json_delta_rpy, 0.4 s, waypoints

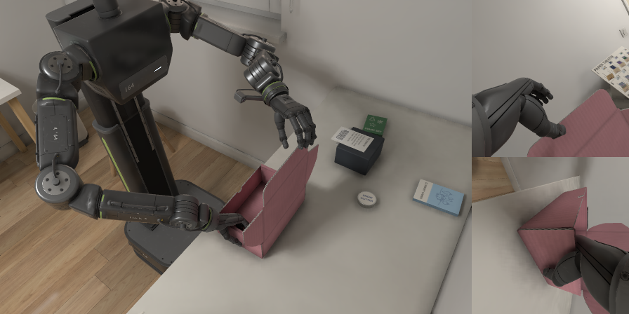R 593 -168 822, 59 -9 -80, 5 100 -7, 4, tips 11 32 102, 20 48 104, 3 49 104, -10 49 101, -23 48 92. L 669 -28 1119, 47 -39 -79, -79 22 -57, 52, tips 12 -7 105, 18 -71 105, 4 -71 105, -11 -72 102, -23 -71 93. Base. Camera 954 -533 1665, -48 52 -71, 79 61 -9

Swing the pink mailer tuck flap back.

{"right": {"position": {"x": 0.0, "y": -3.5, "z": -7.9}, "rotation": {"roll": -0.2, "pitch": 0.0, "yaw": 0.0}, "grip": 0.00, "thumb": {"thumb_x": 6.6, "thumb_y": 29.8, "thumb_z": -16.9}, "index": {"index_x": -2.8, "index_y": -14.8, "index_z": -6.7}, "middle": {"middle_x": 0.6, "middle_y": -7.4, "middle_z": -3.3}, "ring": {"ring_x": 0.1, "ring_y": -1.1, "ring_z": -0.5}, "little": {"little_x": 0.2, "little_y": -1.1, "little_z": -0.4}}, "left": {"position": {"x": 0.5, "y": 0.1, "z": -8.8}, "rotation": {"roll": 0.1, "pitch": 0.1, "yaw": 0.0}, "grip": 0.61, "thumb": {"thumb_x": 0.5, "thumb_y": -3.5, "thumb_z": 0.0}, "index": {"index_x": 0.0, "index_y": 2.5, "index_z": 0.0}, "middle": {"middle_x": 0.0, "middle_y": 0.9, "middle_z": 0.0}, "ring": {"ring_x": 0.0, "ring_y": 4.0, "ring_z": 0.0}, "little": {"little_x": 0.0, "little_y": 1.0, "little_z": -1.0}}}
